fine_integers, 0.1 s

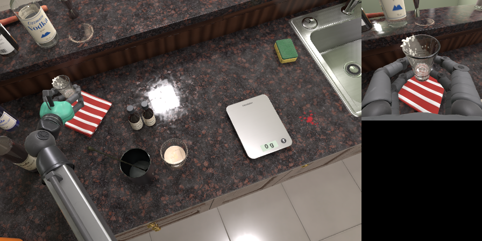R 1288 281 158, 85 -27 -45, -30 -95 0, 37, tips 19 -26 146, 18 27 147, -18 24 146, -18 -24 147. Camera 709 58 952, 40 -11 -91, -33 -94 -4
128780,28083,15801,25149,-3811,15558,3697,1867,-2594,14626,1842,2703,14652,-1842,2441,14607,-1842,-2412,14661

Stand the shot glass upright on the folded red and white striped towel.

128789,28076,13454,24970,-3781,15799,2221,1856,-1099,14132,1892,702,14068,-1742,441,13908,-1742,-612,14066
